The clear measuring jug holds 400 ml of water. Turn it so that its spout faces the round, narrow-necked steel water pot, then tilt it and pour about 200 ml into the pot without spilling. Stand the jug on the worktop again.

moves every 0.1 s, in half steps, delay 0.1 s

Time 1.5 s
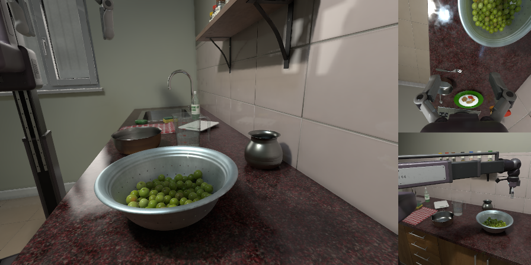C515 R463487317500600500590500543070e439438328

hold
R500502500
R500512500e500512500
R500524500e500524500
R500534500e500534500
R500544500e500540500
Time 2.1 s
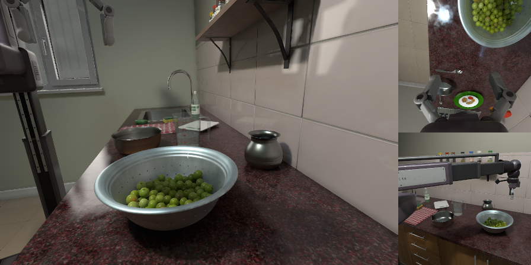C515 R463488317500600500590500543070e439440328

R500554500e500544500
R500556500e500544500
R500556500e500544500
R500558500e500544500
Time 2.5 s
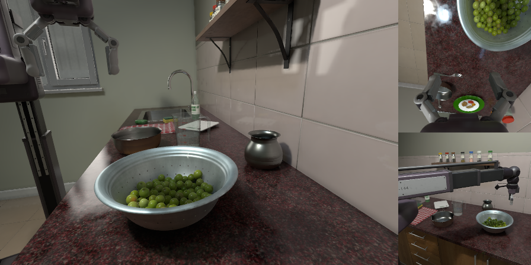C515 R463499317500600500590500543070e439450328

R500556500e500542500
R500556500e500542500
R500558500e500544500
R500556500e500544500
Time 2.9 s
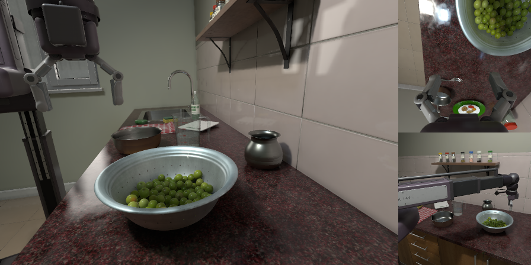C515 R462509317500600500590500543070e439460328

R500558500e500544500
R500556500e500544500
R500558500e500542500
R500556500e500544500
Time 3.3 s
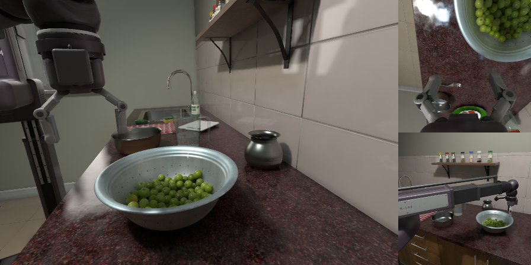C515 R463519317500600500590500543070e439470328

R501556499e500544500
R501554499e501544499
R500548500e500544500
R500538500e500538500
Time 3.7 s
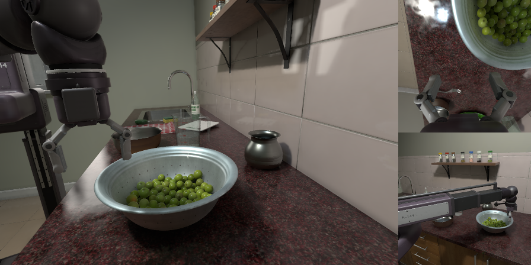C515 R463529317500600500590500543070e440480328

R500522500e500522500
hold
hold
hold
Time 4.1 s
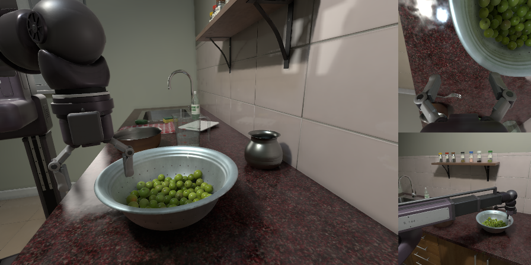C515 R463534317500600500590500543070e440485328

hold
R501500504500498500460
R504500510501494499460
R510500520503488497460
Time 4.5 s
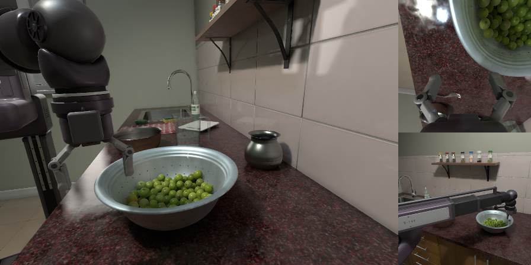C515 R463534318500600500590500544069e440485329

R517500533504480496465
R523500547506472495500
R528498555507468493500
R529498560506466492500
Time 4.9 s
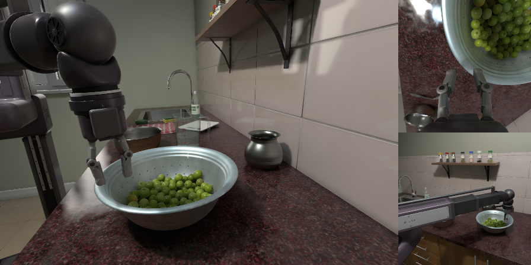C515 R465534323502600502584497554029e441485333

R528498561506464492500
R528498561506464492500
R528498561508466491500
R528498561508466491500
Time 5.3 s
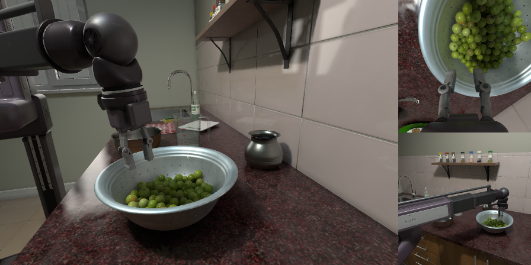C515 R472534338507599509564489576026e445485342

R528496561508466491500
R526496562506464489500
R526496562505464490500
R525496564505466490500
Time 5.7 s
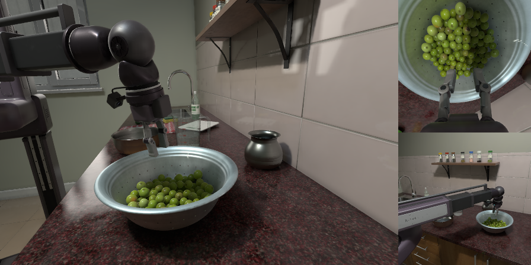C515 R479533352511598516541481589026e449485351

R525496564506466489500
R523494562508466488500
R525494561506466489500
R525494564505466488500
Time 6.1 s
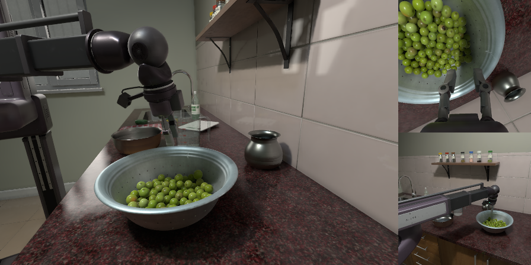C515 R484532366513596524514475596026e453485360

R523494565505466488500
R522494564506466486500
R523492565506468486500
R522492564506468486500
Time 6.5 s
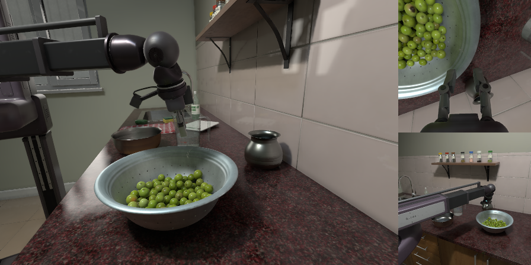C515 R488531379515594530490471595026e457485369

R522492564506466486500
R520492565505466485500
R522492566505468485500
R522492566505468485500
